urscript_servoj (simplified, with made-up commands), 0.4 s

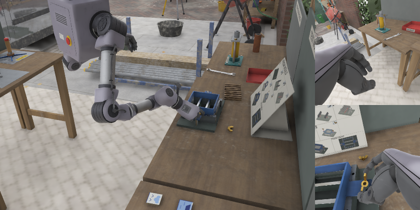R joints -35 26 117 -22 -47 126, 364 -417 87, 65 26 -72, 26 -96 -11, 30, tips 14 14 124, 23 73 126, 5 45 63, -12 43 56, -28 40 51. L joints -2 22 130 20 -80 41, 471 301 211, 17 -34 -93, -95 -32 -5, 20, tips 16 -30 124, 22 -65 125, 5 -64 126, -12 -65 122, -32 -65 109. Torso joints 577. Base. Camera -572 -1334 890, 52 69 -50, 79 -61 -3
right: servoj([-0.6071, 0.4568, 2.0377, -0.3813, -0.8120, 2.1910])
right: rq_move(175)
right: set_thumb([0.014, 0.014, 0.124])
right: set_index([0.023, 0.073, 0.126])
right: set_middle([0.005, 0.045, 0.063])
right: set_ring([-0.012, 0.043, 0.056])
right: set_little([-0.028, 0.040, 0.051])
left: servoj([-0.0328, 0.3874, 2.2679, 0.3429, -1.4002, 0.7146])
left: rq_move(202)
left: set_thumb([0.016, -0.030, 0.124])
left: set_index([0.022, -0.065, 0.125])
left: set_middle([0.005, -0.064, 0.126])
left: set_ring([-0.012, -0.065, 0.122])
left: set_little([-0.032, -0.065, 0.109])
set_torso([0.577])
set_base([0.000, 0.000, 0.0000])

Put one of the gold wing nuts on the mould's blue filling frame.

right: servoj([-0.6059, 0.4556, 2.0369, -0.3806, -0.8133, 2.1894])
right: rq_move(149)
right: set_thumb([0.014, 0.008, 0.124])
right: set_index([0.024, 0.082, 0.125])
right: set_middle([0.005, 0.044, 0.069])
right: set_ring([-0.012, 0.041, 0.062])
right: set_little([-0.027, 0.038, 0.056])
left: set_thumb([0.015, -0.029, 0.125])
left: set_middle([0.005, -0.065, 0.126])
left: set_ring([-0.013, -0.065, 0.122])
